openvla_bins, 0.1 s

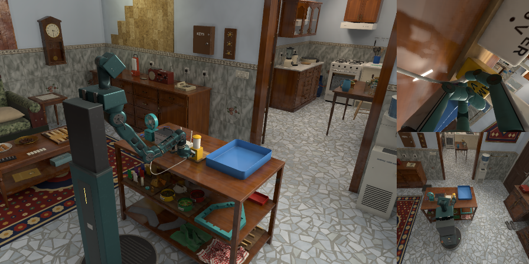R -55 179 2114, 43 43 79, 45 -86 22, 20, tips 0 30 107, 12 7 150, -10 6 149. Base. Camera 1040, 3 -92 -39

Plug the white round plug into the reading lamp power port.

129 128 129 128 128 128 40 128 128 128 128 128 128 128 128 128 128 128 128
